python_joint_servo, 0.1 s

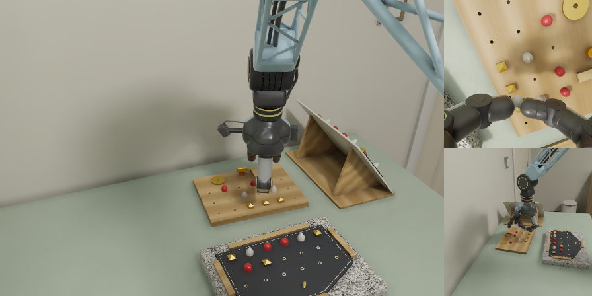R joints 6 57 -20 84 24 40 5, 803 -254 73, 5 -4 -100, 76 -65 6, 5, tips 0 -16 158, 30 101 174, 0 13 160, -30 101 173. Torso joints 595. Camera 204 274 640, 71 -49 -52, -57 -82 0
arm.servo_j([0.100, 0.988, -0.348, 1.468, 0.425, 0.699, 0.090])
arm.gripper.move(0.005)
arm.move_thumb(0.000, -0.016, 0.158)
arm.move_index(0.030, 0.101, 0.174)
arm.move_middle(0.000, 0.013, 0.160)
arm.move_ring(-0.030, 0.101, 0.173)
torso.move(0.595)

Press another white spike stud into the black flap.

arm.servo_j([0.104, 0.888, -0.296, 1.658, 0.393, 0.601, -0.047])
arm.gripper.move(0.000)
arm.move_thumb(0.000, -0.008, 0.154)
arm.move_index(0.030, 0.097, 0.176)
arm.move_middle(0.000, 0.002, 0.154)
arm.move_ring(-0.030, 0.097, 0.175)
